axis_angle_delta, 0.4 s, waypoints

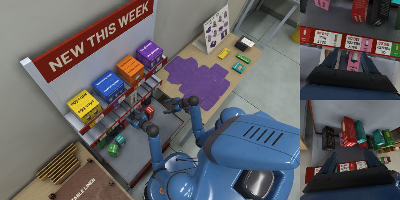R 463 -221 909, 63 44 -64, -58 82 0, 79. L 577 28 995, 90 -6 -44, 7 100 0, 68. Base. Camera 191 387 2160, 28 -40 -87, -74 -67 7

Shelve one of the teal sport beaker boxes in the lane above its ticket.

right position: 0.0 0.0 0.0
left position: -6.1 -6.0 -13.8; rotation: -0.02 0.02 -1.00 14.0; gripper: 6.6
base: 0.0 0.0 0.0
